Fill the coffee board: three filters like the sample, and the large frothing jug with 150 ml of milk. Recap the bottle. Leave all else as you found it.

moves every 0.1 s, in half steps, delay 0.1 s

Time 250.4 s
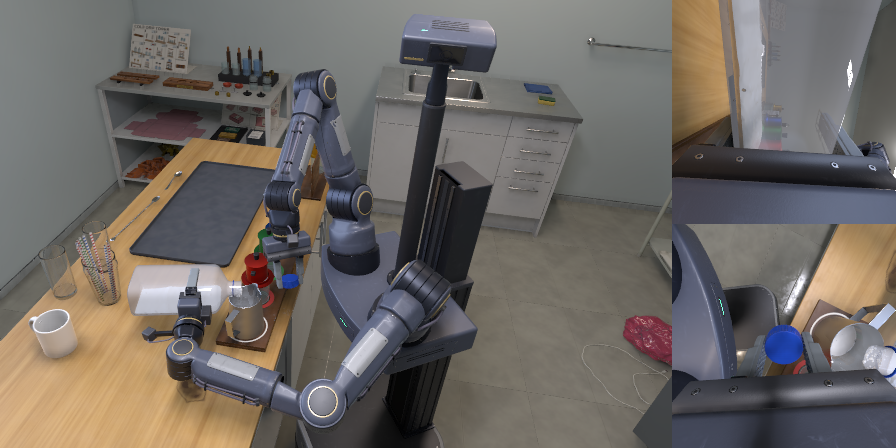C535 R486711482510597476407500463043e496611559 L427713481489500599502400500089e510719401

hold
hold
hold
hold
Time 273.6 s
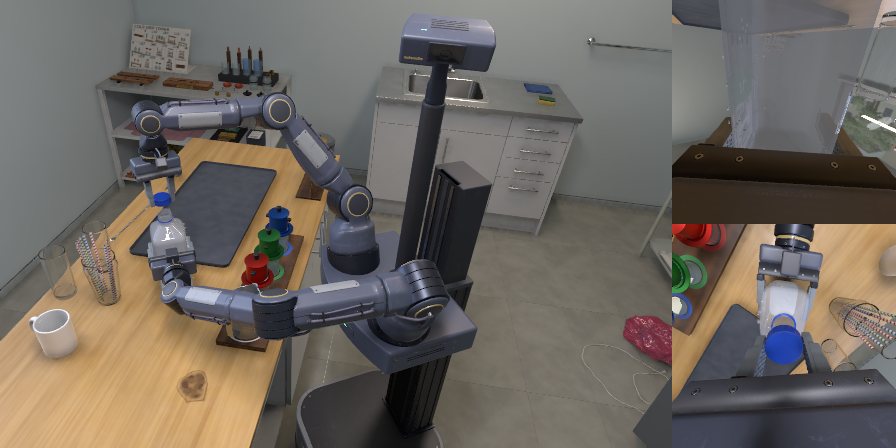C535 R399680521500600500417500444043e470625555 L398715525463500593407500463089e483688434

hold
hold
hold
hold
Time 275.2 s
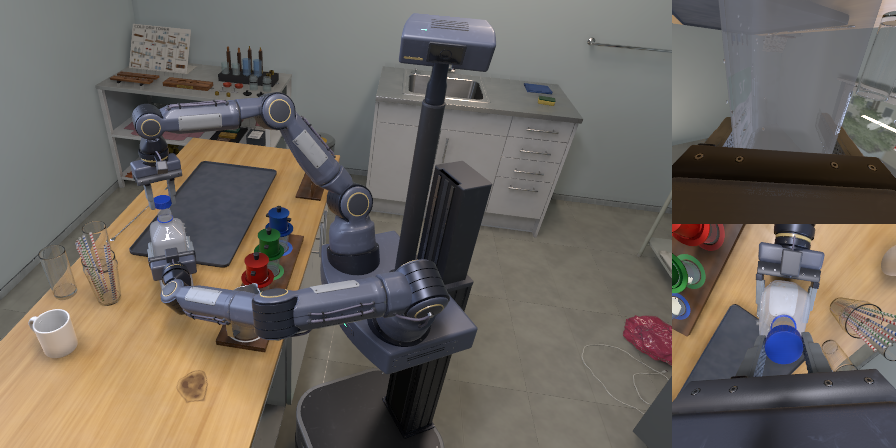C535 R399683521500600500417500444043e470626555 L398715525463500593407500463089e483688434

R502526500
R502520498
R502518498
R504514500
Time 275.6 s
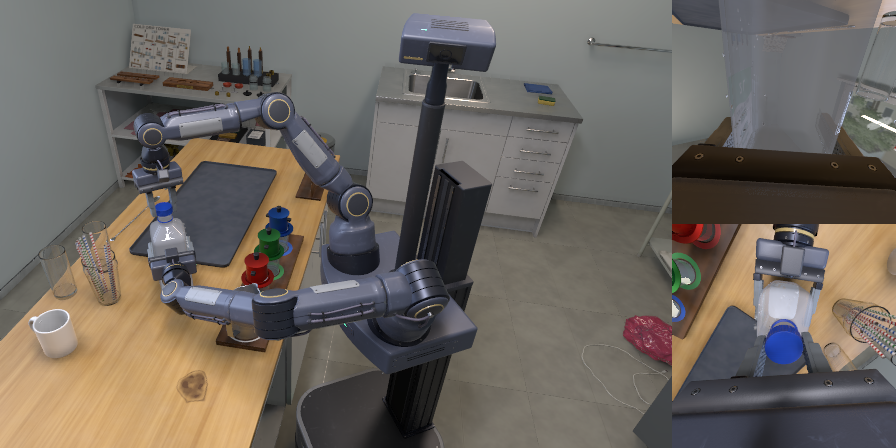C535 R399688522500600499417500444043e470626556 L398715525463500593407500463089e483688434

R504512500
R504510498500506500500
R502506498500544500500
R504504498500584500500
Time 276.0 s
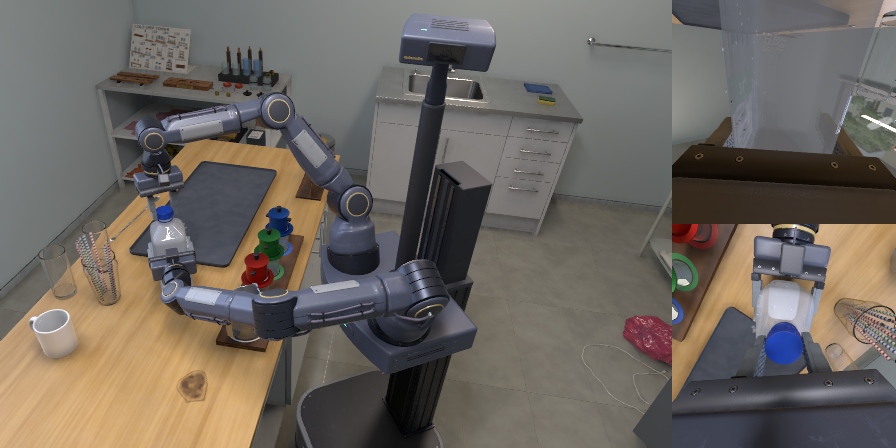C535 R399691522500600500415499447043e470626556 L398715525463500593407500463089e483688434

R504504500500606500500
R504504500500608500500
R502504500500610500500
R504504500500610500500
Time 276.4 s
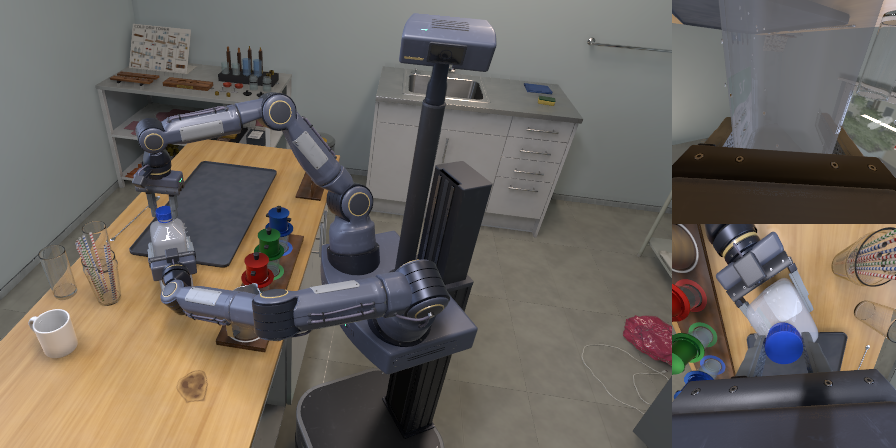C535 R399691522499600500401499517043e471625554 L398715525463500593407500463089e483688434

R504504500500610500500
R504504498500612500500
R504504498500612500500
R504504498500612500500e505500472
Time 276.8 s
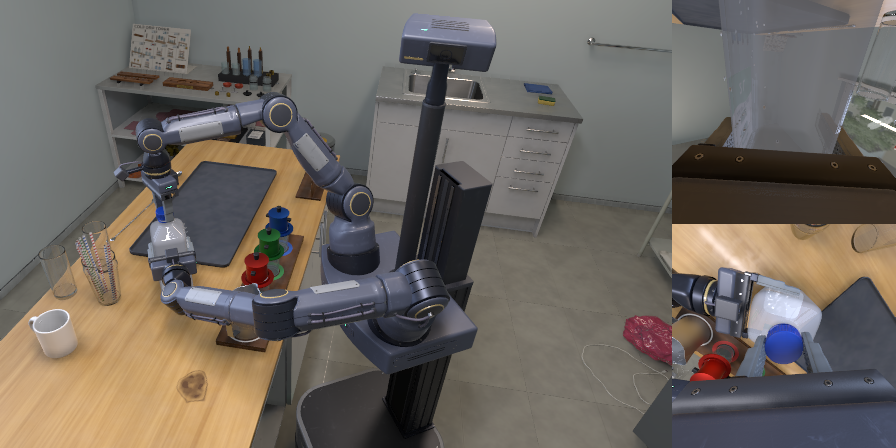C535 R399691522500600501441499581043e472624550 L398715525463500593407500463089e483688434

R504504498500612500500
R504504498500612500500
R504504498500610500500
R504504498500610500500
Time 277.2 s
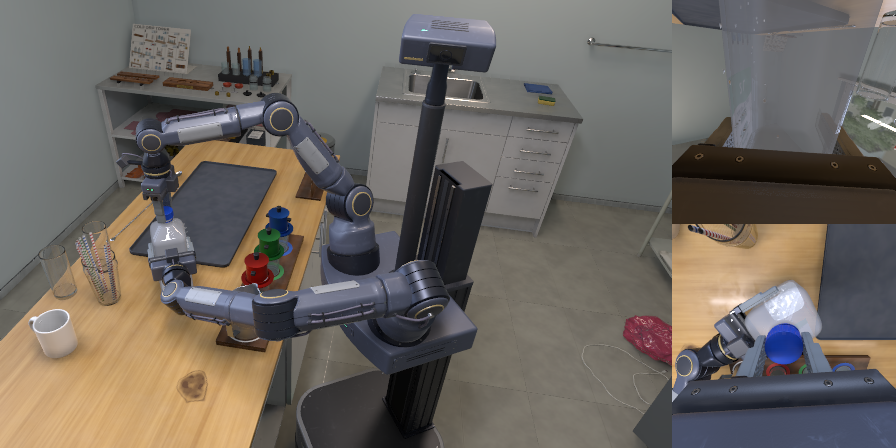C535 R399691522500600500514499599043e474624545 L398715525463500593407500463089e483688434

R502504498500614500500
R502504498500612500500
R502504498500610500500
R502504498500602500511
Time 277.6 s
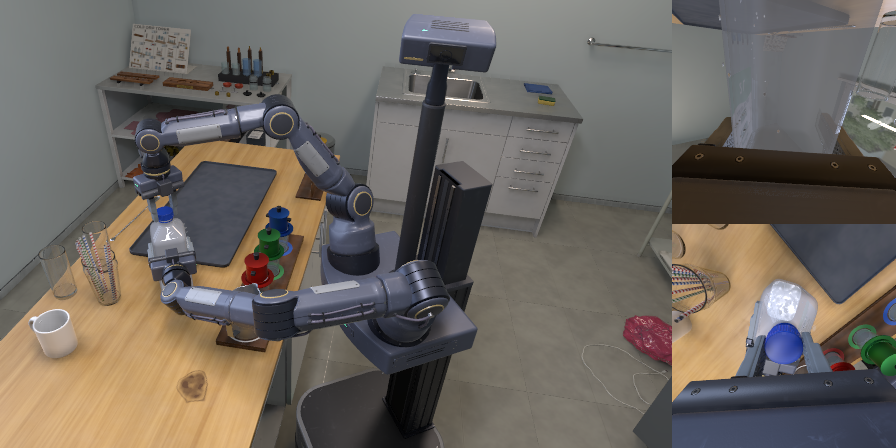C535 R399691522501600500581499559043e475624541 L398715525463500593407500463089e483688434

R502504498500566500500
R502504498500530500500
hold
R504498500500494502500
